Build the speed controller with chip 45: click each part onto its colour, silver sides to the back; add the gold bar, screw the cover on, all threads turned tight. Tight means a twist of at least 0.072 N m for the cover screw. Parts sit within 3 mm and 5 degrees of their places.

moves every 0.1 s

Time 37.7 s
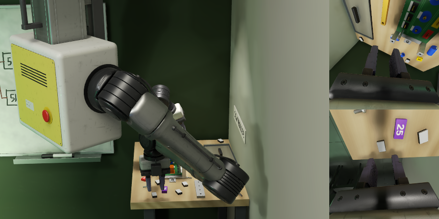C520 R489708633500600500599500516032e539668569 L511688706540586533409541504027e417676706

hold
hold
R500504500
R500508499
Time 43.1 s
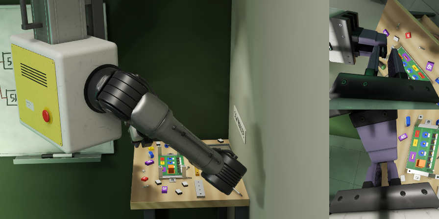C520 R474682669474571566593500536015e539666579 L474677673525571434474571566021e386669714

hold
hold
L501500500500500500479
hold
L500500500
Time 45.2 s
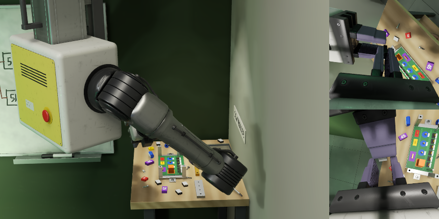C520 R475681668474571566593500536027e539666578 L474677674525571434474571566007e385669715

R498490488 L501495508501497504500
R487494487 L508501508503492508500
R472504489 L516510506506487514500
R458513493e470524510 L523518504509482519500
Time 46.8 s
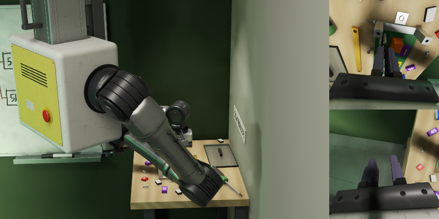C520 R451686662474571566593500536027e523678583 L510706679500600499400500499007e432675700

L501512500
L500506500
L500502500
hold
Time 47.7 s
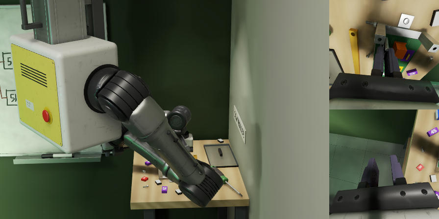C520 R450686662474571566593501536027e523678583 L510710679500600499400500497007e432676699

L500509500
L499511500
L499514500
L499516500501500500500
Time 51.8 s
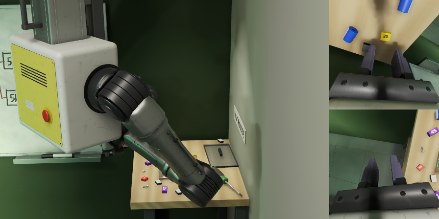C520 R450686662474571566593501536027e523678583 L481708738500600500404500470036e400659725

hold
hold
hold
L501503500
L501507500500499500500
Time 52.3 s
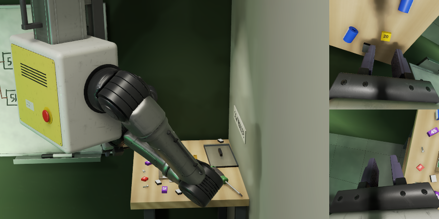C520 R450686662474571566593501536027e523678583 L481708738500600500405500470036e400660725

L500514500e500502498
L500518499501498500500e500503497
L499518500
L500515500
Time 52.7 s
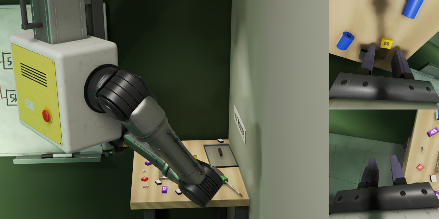C520 R450686662474571566593501536027e523678583 L481715738500600501405500468036e401661723

L500510500
L500506500
hold
hold
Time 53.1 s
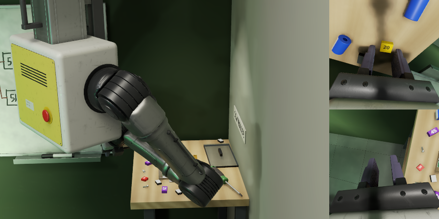C520 R450686662474571566593501536027e523678583 L481718738500600501405500468036e401662723

L501499500500500499478
hold
L500500500
hold
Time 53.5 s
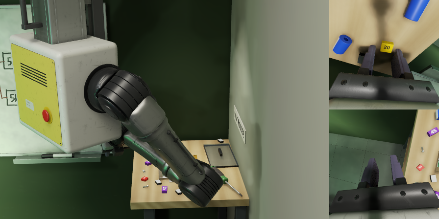C520 R450686662474571566593501536027e523678583 L481717738501600501405501468031e401662723

hold
hold
hold
hold
L500500500500500500494
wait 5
R507500506503498497493 L500497500
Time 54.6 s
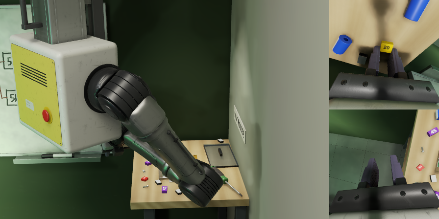C520 R450686662474571566593501536027e523678583 L481718738501600501405501468019e401662723

R515501515506496493500 L500494500
R528502527510494487500e525478511 L501487499499500501500
R537502535514492483500e538461521 L502481497498501503500
R544502541516491480500e542449526 L507476490494506507500
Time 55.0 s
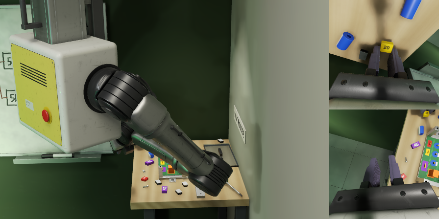C520 R460687672480565573588480542020e533669587 L481713737499600499405499469019e401661724

R546502543516491479500e535449525 L512474481488511512500
R546502542515492478500e526453524 L517474471482515517500e544488505
R545502541515493477500e518460521 L519476465479517519500e552480507
R544501541514494476500e512464521 L520477464477517519500e554474506
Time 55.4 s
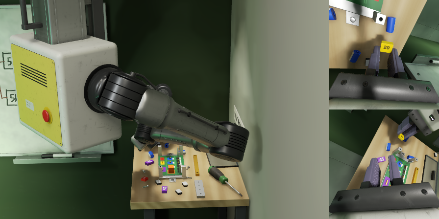C520 R480688689490553584571444543020e545649597 L487702726476595481404473491019e417656726

R541501539513494477500e506474517 L519477468476516517500e552473503
R532501530509496482500 L515482475481512513500e541479500
R521501519506498488500 L510488483487508509500e528485498
R509501508 L503495491493503505500e514493498
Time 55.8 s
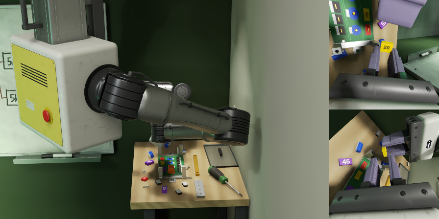C520 R494688702498543590550422538020e546642602 L493695715453580464412456517019e434647726

L500498497
R500500500500500500500 L500500500500500500500
R500500500
hold
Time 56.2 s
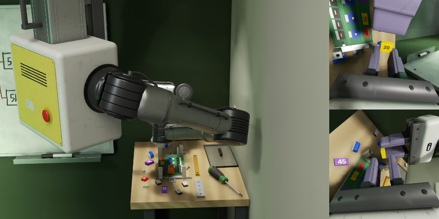C520 R495689702498542591549421538020e546642602 L493694715451579463413455519019e435646725

R500502503
R499503506
R499505510
R500506513
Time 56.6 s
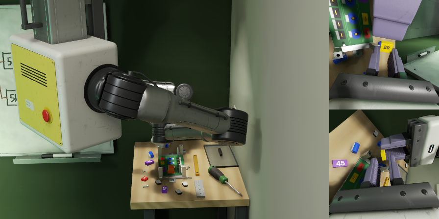C520 R495690704498542591549421538020e545643604 L493694715451579463413455519019e435646725

R499506513
R499505510
R500504506
R500502504
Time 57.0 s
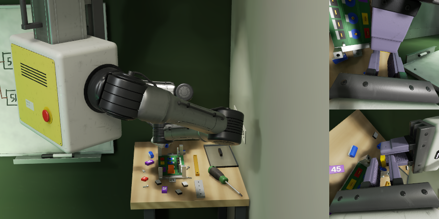C520 R495692709498542591549421538020e543644607 L493694715451579463413455519019e435646725

R500501502
hold
hold
R500500500500500500480
hold
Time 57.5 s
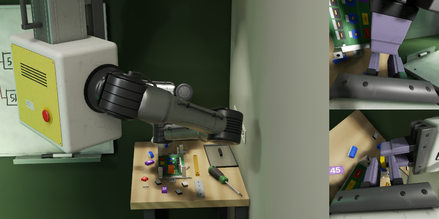C520 R495692709498542591549421538020e542644607 L493694715451579463413455519019e435646725

hold
hold
hold
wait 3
L500500499500500500512
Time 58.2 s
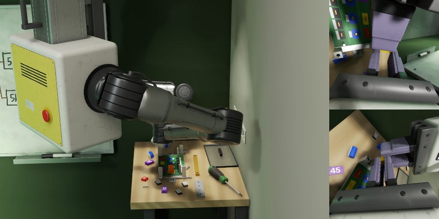C520 R495692709498542591549422538007e542644607 L493694715451579463413455519019e435646725

hold
hold
hold
hold
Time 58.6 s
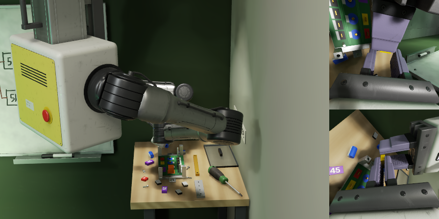C520 R495692709498542591549421538007e542644607 L493694714451579463413455519031e435646725

hold
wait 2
Re499507495
Re496519489
Re493527484
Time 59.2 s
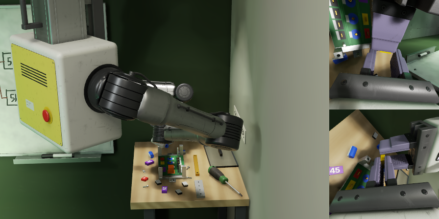C520 R495692710498543590549422538007e542647605 L493694714451579463413455519031e435646725

Re491529483
Re489527484
Re492519489
hold
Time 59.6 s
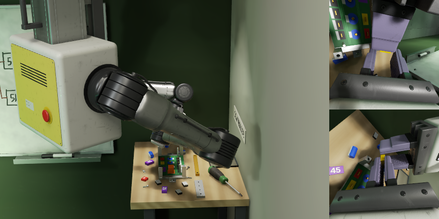C520 R495692709498542591549422538007e538657599 L493694714451579463413455519031e435646725

hold
hold
hold
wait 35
L501497502
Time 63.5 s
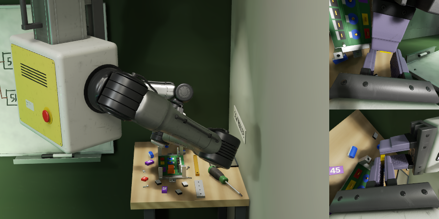C520 R495692709498542591549421538007e538658599 L493694714451579463413455519031e435646725

L504494504e504490503
L507489506e508483505
L509486507e509482505
L508487506e508484504
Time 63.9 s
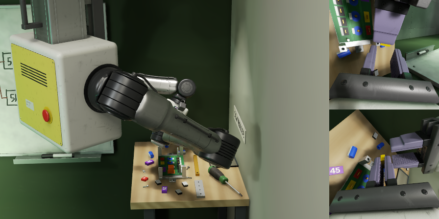C520 R495692710498542591549421538007e537657599 L496690717451579463413455519031e438641727

L505491504e506488503
Le503493502
L501499501
hold
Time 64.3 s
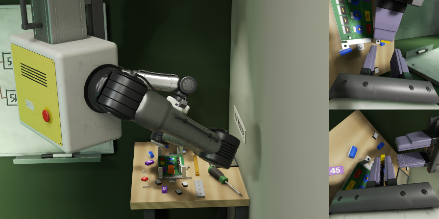C520 R495692709498542591549421538007e537657599 L497688718451579463413455519031e439637728

hold
hold
R500495500e500496499 L499495500e499495500
R500487500e500488499 L499487500e499487500
R500478500e501479500 L500478500e500479500
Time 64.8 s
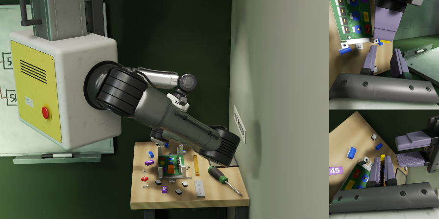C520 R495689709498542591549421538007e537655599 L497684718451579463413455519031e439635728

R501474500e502476500 L501474500e500476501
R500475500e502476500 L501474500e500477501
R500479500e500479500 L500479500e500480500
R499486500e497483499 L499486500e500483498
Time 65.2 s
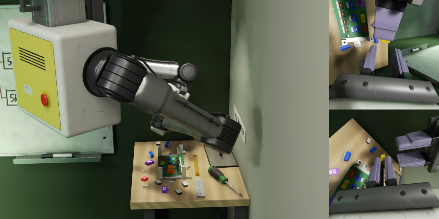C520 R495679709498542591549421538007e538646599 L497674718451579463413455518031e439626728

Le501491499
hold
hold
hold
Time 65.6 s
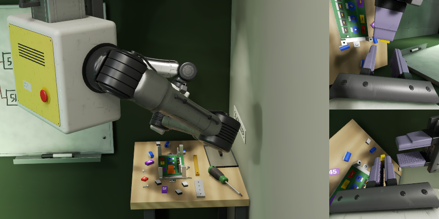C520 R495678709498542591549422538007e537644599 L497674718451579463413455519031e439624728

hold
hold
hold
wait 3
R499502492497502504500e505495499 L503505499501499496500e497497502
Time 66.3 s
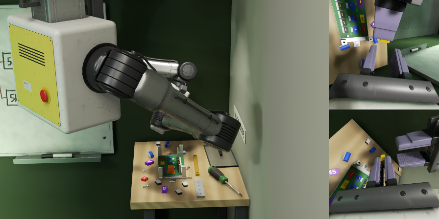C520 R495678709498543590550422538007e537644599 L497674718451579463413455518031e439623728

R498504483494504509500e510489497 L505511499503498491500e494495505
R497508469489508515500e517483494 L509520499506496485500e486500506
R496512458484512520500e520479493 L513529499508494479500
R495515450481516523500e520479491 L514533498508493476500
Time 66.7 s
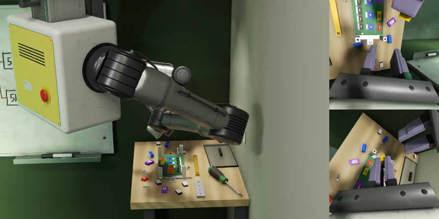C520 R493682695498557582571443541007e543638596 L501684717474591467403476510031e435624730

R495515447480518524500e515490484 L514530498508494476500e474520500
R495515447480520523500 L511523499507495481500
R494515446480521521500 L508515499505496487500
R494514447480522519500 L505507500502498493500
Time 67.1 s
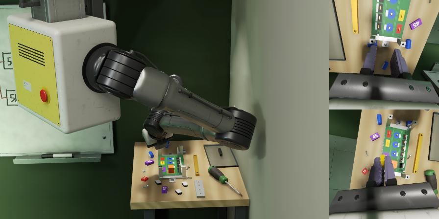C520 R490688673498576565594480527007e548637588 L506692716499596474400499502031e426630730

R495513451481522517500
R496510462485517513500e496517475
R497507474490512508500e495515481
R498504487495506504500
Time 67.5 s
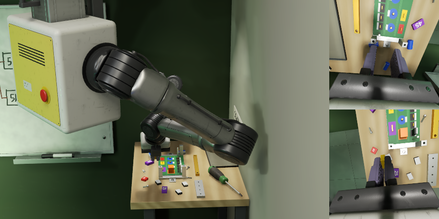C520 R488692659497586550600499508007e546644578 L506692716500596474400500502031e426631730

hold
hold
hold
hold
Le498510495
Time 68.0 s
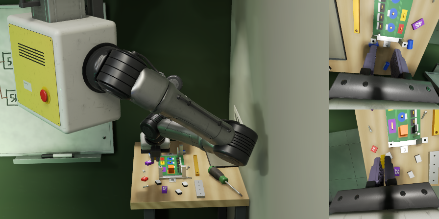C520 R488692659497587550600500507007e546644577 L506692717500596474400500502031e426631730

Le496521489
Le496526485
Le498526483
Le499525482
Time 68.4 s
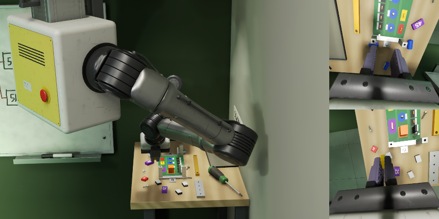C520 R488692659497586550600500507007e546644577 L506692717500596473400500502031e424640724

L500500500501500500500e501525481
Le502524479
Le504523478
Le505522477
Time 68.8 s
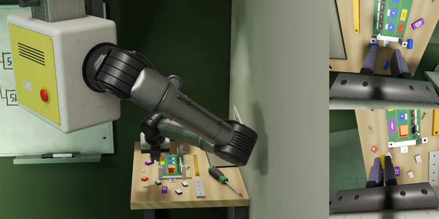C520 R488692659497586550600500507007e546644577 L506692717500597474400500502031e425650716

Le507521476
Le508520475
Le509517477
hold
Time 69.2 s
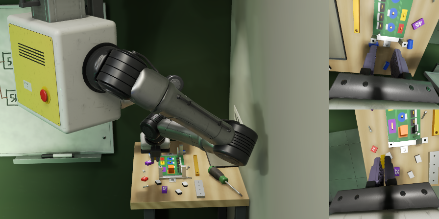C520 R488692659497586550600500507007e546644577 L506692716500597474400500502031e428658706

hold
L500500501
hold
hold
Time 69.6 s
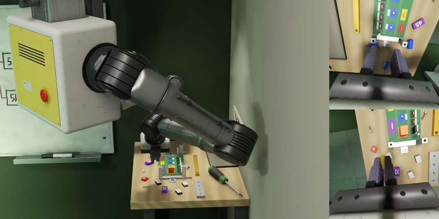C520 R488692659497586550600500507007e546644577 L506692717500597474400500502031e428659705

B498501502
B490507513
B478517528
B469524540
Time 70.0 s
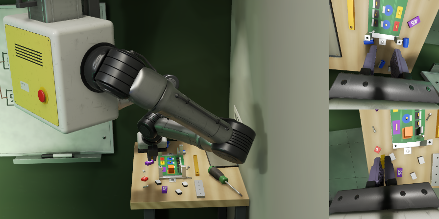C520 R483692660495586550599499511007e542644581 L498692719501597474400501499031e420659705

B469525541
B478519531
hold
hold
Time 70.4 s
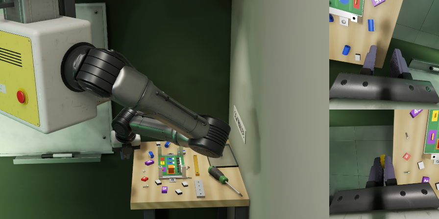C520 R462692665490586549598500520007e531644591 L472692725503597474401500490031e397659704

hold
hold
hold
hold
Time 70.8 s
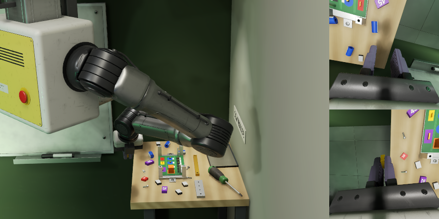C520 R464692665490586549598500519007e531644591 L474692724503597474400500490031e399659704

hold
hold
hold
Re498503497
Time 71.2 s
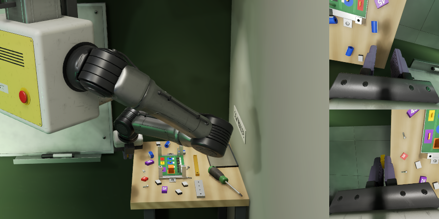C520 R464692665490586549598500519007e531644591 L474692724503597474400500490031e399659704

Re493514489
Re486524482
Re482528479
Re480527479
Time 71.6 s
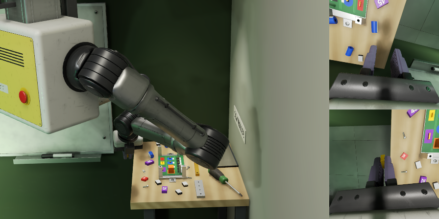C520 R464692665490587549598500519007e527652585 L474692724503597474400500490031e399659704

Re478527480
Re475526481
Re473525482
Re472523483
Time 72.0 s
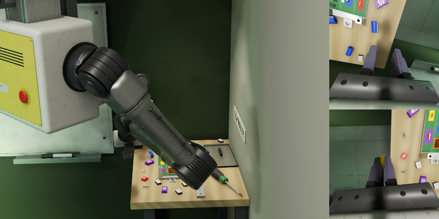C520 R464692665490587549598500519007e517663577 L474692724503597474400500490031e399659704

Re478518487
hold
hold
hold
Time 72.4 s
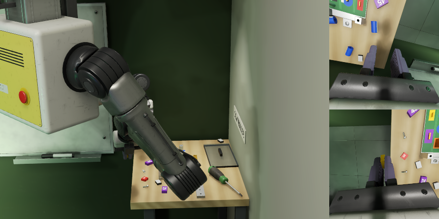C520 R464692665491586549598500519007e511667574 L474692724503597474400500490031e399659704

hold
L500499500500500499500
R502500503501499499500 L501496500501499495500
R505500506503497498500e510492504 L502491501502497489500
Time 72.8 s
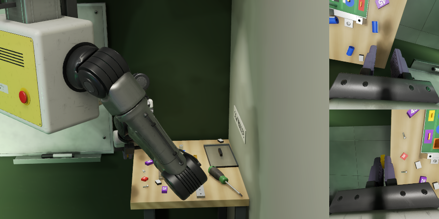C520 R464692665491586550598499520007e511667574 L474692724506597475401503490031e398659703

R508500512506494496500e518486508 L504484501504494480500
R512500516508492494500e523481511 L506477501505492472500
R513499518509491494500e524480513 L506473501506491468500
R514499519509491493500e523479513 L505472502506492469500
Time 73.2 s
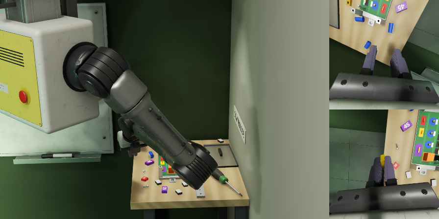C520 R468692671492582557595489529007e520660578 L476683725541589483410538481031e387665699

R514499519510491492500e520479513 L504478502505494475500
R514499520510491492500e518478513 L503485502503496483500
R514499519509492492500e517479513 L502493501501497492500
R515499520509492492500e515480514 L501497500500499497500
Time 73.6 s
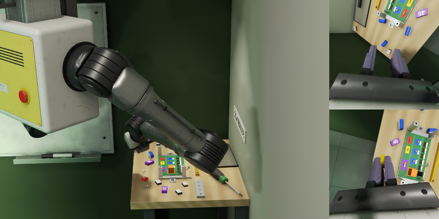C520 R474691679493574567589474538007e527651584 L477676725564576490424561477031e380669693

R515499519510492491500e513481514
R514499519510492491500e511481514
R514499519509493491500e509482514
R514499520509493490500e507483514
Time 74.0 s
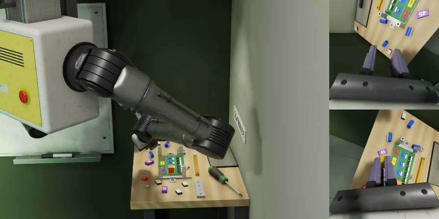C520 R481691687494565575580457543007e532643589 L478676725565576490424562477031e380669693

R514499519509493490500e506485513
R514499519509493490500e505486513
R514499519509494490500e503488513
R514499519509494489500e501490512 L500500500
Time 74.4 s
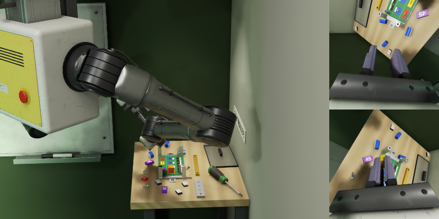C520 R487691695496556583568441544007e534638595 L478676725565576490424561477031e380669693

R514499519509495489500e500493511
R514499518508495490500e498497508
R512500516505497493500e498497508
R511501512500500497500e499493510
